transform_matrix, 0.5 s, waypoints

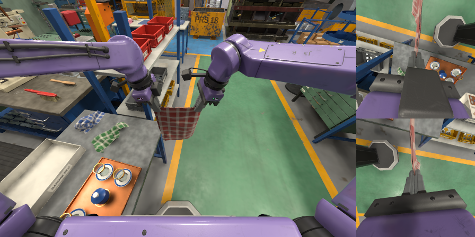R 458 -77 1214, 12 24 -96, 98 14 16, 3. L 457 83 1214, 12 -21 -97, -98 12 -15, 3. Base. Head 0 50. Camera 128 0 1541, 64 0 -77, 0 -100 0
right matrix: -0.176 0.977 0.117 0.458 0.960 0.143 0.243 -0.077 0.220 0.155 -0.963 1.214; gripper: 0.003
left matrix: -0.152 -0.981 0.121 0.457 -0.970 0.124 -0.211 0.083 0.192 -0.150 -0.970 1.214; gripper: 0.003
base: 0.000 0.000 0.000
head: 0.002 0.872

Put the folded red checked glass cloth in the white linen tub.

right matrix: -0.175 0.977 0.119 0.457 0.960 0.142 0.242 -0.076 0.220 0.157 -0.963 1.215; gripper: 0.005
left matrix: -0.154 -0.980 0.123 0.455 -0.969 0.126 -0.211 0.084 0.192 -0.152 -0.970 1.214; gripper: 0.000
base: 0.022 0.001 0.110
